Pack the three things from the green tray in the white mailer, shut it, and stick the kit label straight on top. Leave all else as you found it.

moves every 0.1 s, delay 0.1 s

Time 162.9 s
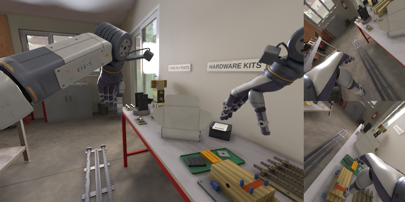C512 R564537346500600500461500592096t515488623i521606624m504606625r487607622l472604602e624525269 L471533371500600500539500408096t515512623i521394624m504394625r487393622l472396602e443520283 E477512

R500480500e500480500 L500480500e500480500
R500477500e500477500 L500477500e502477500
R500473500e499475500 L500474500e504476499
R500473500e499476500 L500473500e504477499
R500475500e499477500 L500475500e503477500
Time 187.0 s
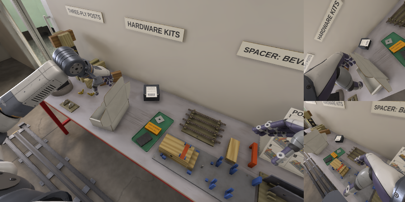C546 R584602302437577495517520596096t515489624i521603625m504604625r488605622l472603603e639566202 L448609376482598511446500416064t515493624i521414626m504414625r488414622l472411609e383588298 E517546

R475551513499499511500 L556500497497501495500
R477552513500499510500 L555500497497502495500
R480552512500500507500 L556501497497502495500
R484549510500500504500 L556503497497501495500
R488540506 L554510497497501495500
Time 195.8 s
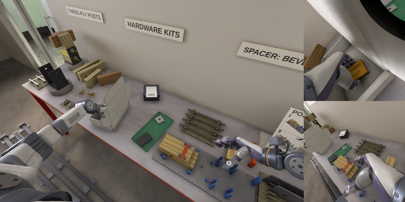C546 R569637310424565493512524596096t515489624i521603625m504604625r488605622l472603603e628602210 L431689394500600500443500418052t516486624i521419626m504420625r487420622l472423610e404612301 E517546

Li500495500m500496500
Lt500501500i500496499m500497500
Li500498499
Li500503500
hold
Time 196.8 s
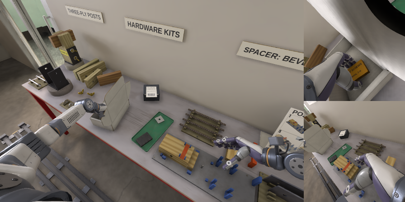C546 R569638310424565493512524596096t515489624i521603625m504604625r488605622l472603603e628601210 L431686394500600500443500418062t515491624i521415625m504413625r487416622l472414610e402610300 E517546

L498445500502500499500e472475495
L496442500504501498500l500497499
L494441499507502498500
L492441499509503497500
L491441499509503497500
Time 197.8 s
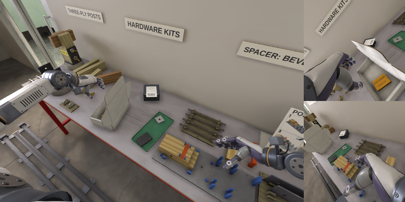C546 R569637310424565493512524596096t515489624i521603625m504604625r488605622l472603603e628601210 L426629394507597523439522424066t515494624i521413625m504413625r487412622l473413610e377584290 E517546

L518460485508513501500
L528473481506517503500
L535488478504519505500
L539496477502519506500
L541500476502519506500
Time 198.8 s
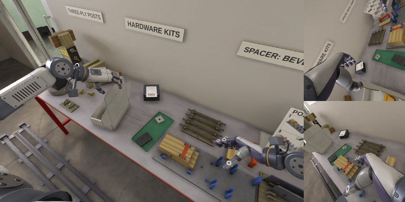C546 R569637310424565493512524596096t515489624i521603625m504604625r488605622l472603603e628601210 L457610374511594533406520474066t515494624i521413625m504413625r487412622l473413610e377582292 E517546

L532512481500519506500
L529517483499519506500
L525523486498519505500
L521527488497519505500
L517532490496519505500
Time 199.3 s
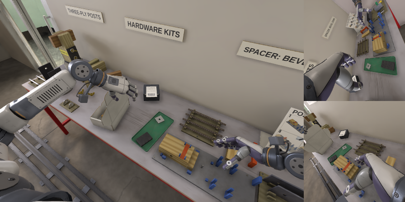C546 R569637310424565493512524596096t515489624i521603625m504604625r488605622l472603603e628601210 L472617365512595528401510507066t515494624i521413625m504413625r487412622l473413610e387592300 E517546

L515535493495519505500
L514539493495519505500
L513539493495518505500
L512539493495518506500
L513539494495519506500
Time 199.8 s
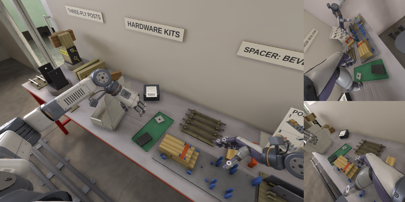C546 R569637310424565493512524596096t515489624i521603625m504604625r488605622l472603603e628601210 L480636360511598517408503539066t515494624i521413625m504413625r487412622l473413610e399600307 E517546

L513539494495519505500
L513538494495518505500
L512538493495518505500
L512538493495518505500
L511538494496515505500
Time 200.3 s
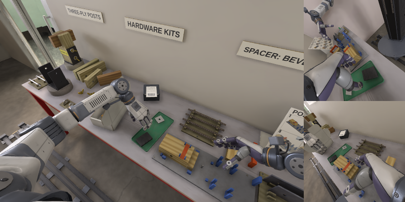C546 R569637310424565493512524596096t515489624i521603625m504604625r488605622l472603603e628601210 L486656356505600505425500567066t515494624i521413625m504413625r487412622l473413610e414606314 E517546

L509537496497512504500
L505532498499507502500
L502526499500503501500
L500515499
L500506499
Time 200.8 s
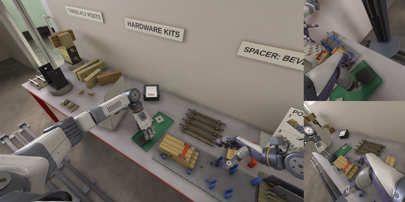C546 R569637310424565493512524596096t515489624i521603625m504604625r488605622l472603603e628601210 L489673354500600500439500579066t515494624i521413625m504413625r487412622l473413610e426610316 E517546

hold
hold
hold
L499511500
L498522500e506502499
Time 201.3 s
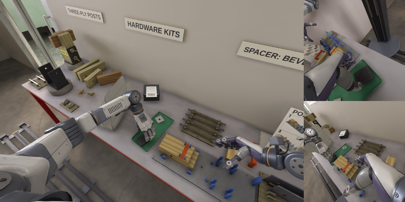C546 R569637310424565493512524596096t515489624i521603625m504604625r488605622l472603603e628601210 L490674354500600500439500579066t515494624i521413625m504413625r487412622l473413610e427611316 E517546

L497528499
L498526500
L499524499
L500519500
L500511500
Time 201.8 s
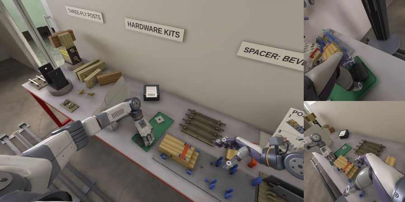C546 R569638310424565493512524596096t515489624i521603625m504604625r488605622l472603603e628602210 L489688354500600500438500579066t515494624i521413625m504413625r487412622l473413610e431613315 E517546

hold
hold
Lt500493500i500506500m500506500r500506500l499501499
Lt500487500i500512500m500512500r500512500l499508499
Lt500488500r500512500
Lt500496500i500502500m500499500r500504500l500503498
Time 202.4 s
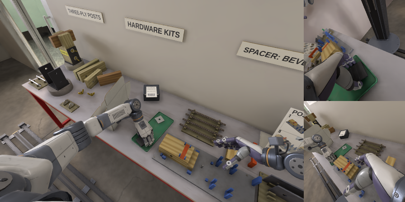C546 R569638310424565493512524596096t515489624i521603625m504604625r488605622l472603603e628602210 L489689354500600500439500579058t515489624i521416625m504417625r487417622l473417611e433614315 E517546

Lt500489499i500502500m500499500
Lt500482498i500505500m500500499r501501500
Li500506499m500503499
Lt500482497i500510499m500506499l500502500
Lm500507499
hold
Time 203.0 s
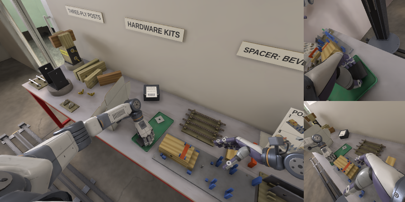C546 R569638310424565493512524596096t515489624i521603625m504604625r488605622l472603603e628602210 L489689354500600500439500579053t516486624i521419625m504419625r488419622l473421609e433614315 E517546

hold
L499490500
L499478500500499500500
L497464503501496499500
L494456503503492497500
L489450505505487496500
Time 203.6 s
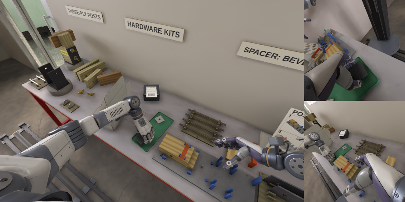C546 R569638310424565493512524596096t515489624i521603625m504604625r488605622l472603603e628602210 L488681354500600501437500578052t516486624i521419625m504419625r488419622l473422609e428613314 E517546

L487446506505484495500
L486443508506482494500e457482491
L486442508506482494500
L485443508506482494500
L486443508506482494500
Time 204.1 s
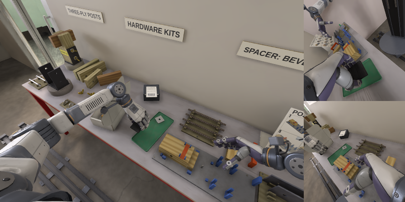C546 R569637310424565493512524596096t515489624i521603625m504604625r488605622l472603603e628601210 L482654358507599512418499558052t516486624i521419625m504419625r488419622l473422609e407605310 E517546

L485444508506481494500
L485446508505482494500
L481449510505482494500
L478456513504482495500
L473464516503481495500
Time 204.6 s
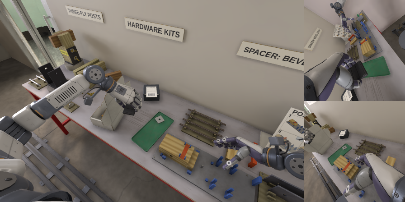C546 R569637310424565493512524596096t515489624i521603625m504604625r488605622l472603603e628601210 L475625363512596525404504528052t516486624i521419625m504419625r488419622l473422609e392595304 E517546

L469470519502481494500
L464478522501481494500
L460485525500481494500
L456492527499481494500
L453497529499481494500
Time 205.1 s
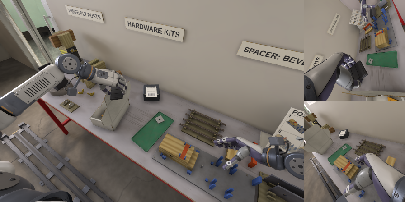C546 R569637310424565493512524596096t515489624i521603625m504604625r488605622l472603603e628601210 L458611373511594531401513495052t516486624i521419625m504419625r488419622l473422609e381585297 E517546

L453500529498481494500e489486489
L452502530498481494500
L454508529497481494500
L459518527495482496500
L472533522493485498500
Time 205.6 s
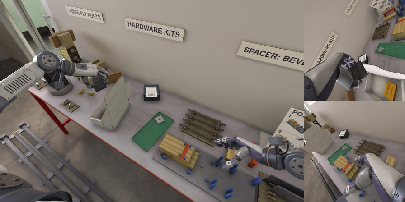C546 R569637310424565493512524596096t515489624i521603625m504604625r488605622l472603603e628601210 L434612388511594532410523463052t516486624i521419625m504419625r488419622l473422609e376580292 E517546

L484546516491488500500
L497556510490492502500
L506558505489495504500t499482497r500503499
L510559502489497504500
L510559501490498504500
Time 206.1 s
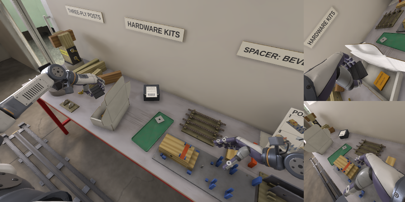C546 R569637310424565493512524596096t515489624i521603625m504604625r488605622l472603603e628601210 L427635395506598518419515443052t515486624i521419625m504419625r488419622l473422609e383590296 E517546

L510558501491498503500
L509558501491498503500
L506558501493498503500
L504556500496499502500
L502550499
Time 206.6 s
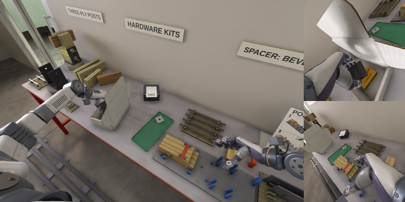C546 R569637310424565493512524596096t515489624i521603625m504604625r488605622l472603603e628601210 L431665395501600501421501439052t515486624i521419625m504419625r487419621l473422609e397602303 E517546

L501539500
L500528500
L500519500t499487499i500507500m501504500r500502500
L499509500t500495500i500502500m500501500r500501500
L500503500t500501500i500499500m500499500r500499500l500499500
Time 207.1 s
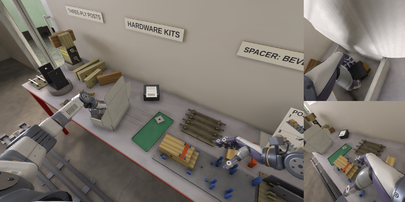C546 R569637310424565493512524596096t515489624i521603625m504604625r488605622l472603603e628601210 L431684395500600500421500439053t515486624i521419625m504419625r487419621l473422609e406609306 E517546

Lt500503500i500497500m500497500r500497500l500496500
L500500500t500504500i500495500m500495500r500495500l500495500
hold
Lt500503500i500499500m500499500l501495500
hold
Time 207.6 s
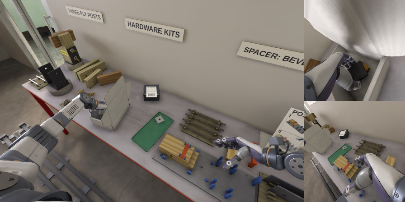C546 R569637310424565493512524596096t515489624i521603625m504604625r488605622l472603603e628601210 L431685395500600500421500439062t515490625i521414626m504414625r487415621l473417609e407609306 E517546

hold
Ll500499500
Ll499499500
Ll499499500
hold
Ll500499500
L500495500e495495500
L500486500e489492498
L500473500
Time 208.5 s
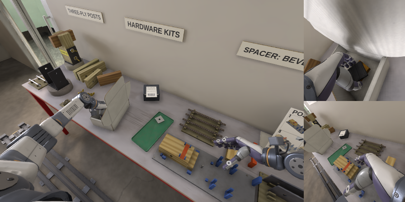C546 R569638310424565493512524596096t515489624i521603625m504604625r488605622l472603603e628602210 L431683395500600500421500439063t515492624i521415626m504415625r487414621l472412609e406609306 E517546

L500461500
L499451500501500499500t500497500i500501500m500501500r500502500l500502500
L498446501503500499500t501491500i500504500m500502500
L496445502505500498500t500496500i500502500m500501500
L494444503507500497500t500501500
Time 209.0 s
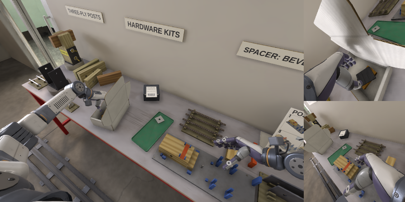C546 R569638310424565493512524596096t515489624i521603625m504604625r488605622l472603603e628602210 L431661395500600503421502439056t515487625i521417626m504416625r487416621l472414609e396601303 E517546

L493443504509501496500i500499500
L493443504510501496500e479478490
L493445504510500496500
L494445504510500496500
L500445503510501497500
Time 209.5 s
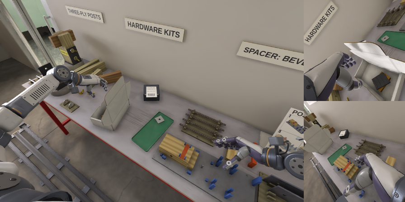C546 R569638310424565493512524596096t515489624i521603625m504604625r488605622l472603603e628602210 L428632398507598519421517441059t515490625i521417626m504416625r487416621l472414609e385591298 E517546

L511449502509501497500
L526459500507501498500
L541473499505502498500
L552485497503502499500
L556495497501502500500
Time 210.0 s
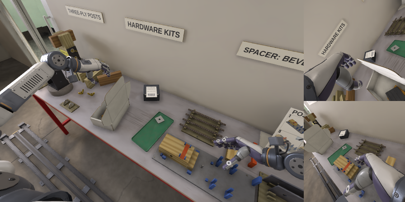C546 R569637310424565493512524596096t515489624i521603625m504604625r488605622l472603603e628602211 L440611399511594532421528445059t515490625i521417626m504416625r487416621l472414609e382585298 E517546

L557499496501502501500
L557502495500502501500
L556505495500502501500
L556510495499502501500
L553517495497502501500
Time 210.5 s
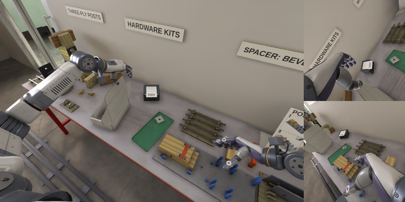C546 R569638310424565493512524596096t515489624i521603625m504604625r488605622l472603603e628602210 L468612396511594532419527448059t515490625i521417626m504416625r487416621l472414609e393592307 E517546

L550525495496503502500
L545532496495503502500
L540539496494502502500
L535543496493502503500
L531547496492502503500
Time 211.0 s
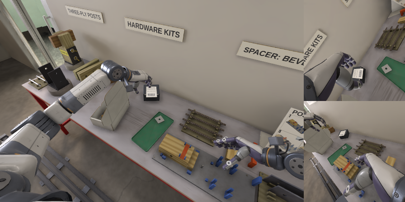C546 R569638310424565493512524596096t515489624i521603625m504604625r488605622l472603603e628602210 L492627393508597523416519449059t515490625i521417626m504416625r487416621l472414609e409601315 E517546

L530549497492502503500
L529549497492502503500
L529548497492502503500
L529549496492502503500
L527548496493502503500
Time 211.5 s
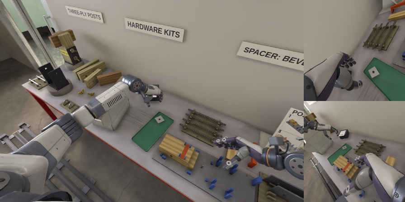C546 R569638310424565493512524596096t515489624i521603625m504604625r488605622l472603603e628602210 L507652391503600508413507451059t515490625i521417626m504416625r487416621l472414609e426608318 E517546

L523547497494502503500
L517542498496501502500
L508533499
L502521500
L499509500
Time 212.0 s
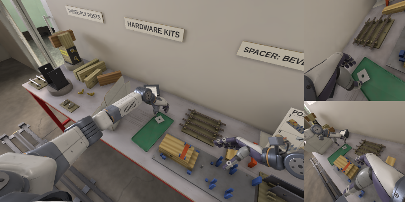C546 R569638310424565493512524596096t515489624i521603625m504604625r488605622l472603603e628602210 L515673390500600500412500452059t515490625i521417626m504416625r487416621l472414609e441612318 E517546

L500502500
hold
hold
L499511500
L498522499
L498528499500501500500
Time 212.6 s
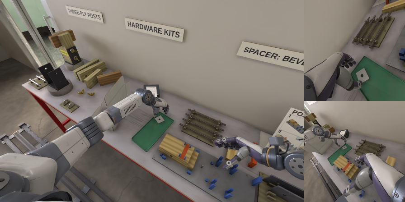C546 R569638310424565493512524596096t515489624i521603625m504604625r488605622l472603603e628602210 L515676390500600500412500452059t515490625i521417626m504416625r487416621l472414609e443613318 E517546

L499527499
L500524499
L500520500
L500511500
hold
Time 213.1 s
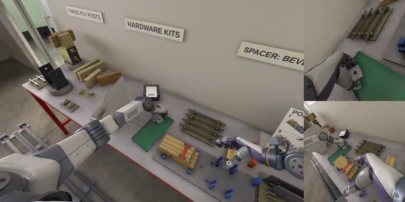C546 R569638310424565493512524596096t515489624i521603625m504604625r488605622l472603603e628602210 L515688389500600500412500453059t515490625i521417626m504416625r487416621l472414609e449615316 E517546

hold
Lt500494500i500506500m500506500r500506500l500507500
Lt500488500i500512500m500512500r500512500l500513500
Lm500512500r500512500
Lt500499500i500500499m500499500r500503500l500502500
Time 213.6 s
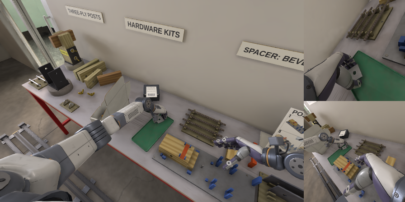C546 R569638310424565493512524596096t515489624i521603625m504604625r488605622l472603603e628602210 L515689389500600500412500453046t515485625i521423626m504423625r487424622l472423609e450615316 E517546

Lt501491498i500502499m500500499r500501500l500501500
Lt501484497i500506499m500502499r500501500
Lt501482497i500509499l500501500
Lt500483497i500511499m500506499l500502500
Lr501503499
hold
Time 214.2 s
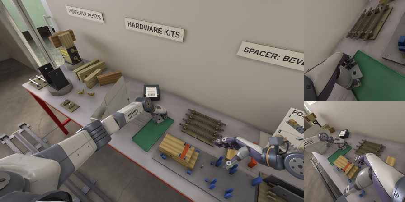C546 R569638310424565493512524596096t515489624i521603625m504604625r488605622l472603603e628602210 L515689389500600501412500453044t516482624i521424625m504424625r487425622l472427609e449615316 E517546

hold
L500490500
L499478500e484496504
L495465502501499499500e474494504
L490458502503499499500e468494503
L483452502505499498500
